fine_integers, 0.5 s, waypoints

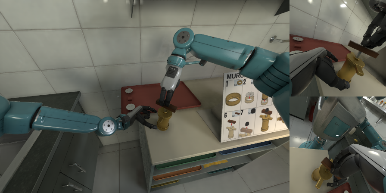R 473 -159 170, 1 0 -100, -73 69 0, 16, tips 16 30 124, 24 61 124, 6 62 125. L 484 -115 56, -22 -88 -42, -97 25 -1, 52, tips 15 -1 124, 15 -93 125, 6 -43 74. Base. Head -10 40. Camera 183 -15 456, 75 -13 -64, -17 -98 0
47322,-15901,17005,-12386,28799,-22,1648,1590,2985,12404,2375,6053,12447,631,6213,12486,48370,-11517,5579,12935,-16699,8320,5187,1493,-103,12433,1548,-9264,12506,640,-4316,7439,0,0,0,-1749,6987

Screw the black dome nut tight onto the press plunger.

47270,-15924,16323,-9838,29805,-283,165,1713,4623,11930,2237,5304,12181,595,5329,12108,48362,-11502,5563,12931,-16692,8322,5218,1513,-58,12433,1542,-9270,12502,641,-4317,7452,0,1,0,-1743,6988
